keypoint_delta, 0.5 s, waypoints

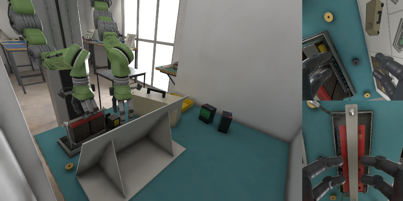R -266 367 547, -1 100 0, -77 0 64, 26, tips 18 -22 131, 18 20 130, -18 21 131, -18 -21 131. L -103 352 544, 0 100 0, 47 0 -88, 82, tips 19 49 146, 18 -49 146, -18 -49 146, -18 48 146. Base. Camera 494, 3 45 89, 100 -7 0

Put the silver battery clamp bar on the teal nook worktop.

R500514502490500509510500491t500506500i500494500m500493500r500507500 L500500500502500496499500504t500501500i500500500m500500500r500500500 B500500500
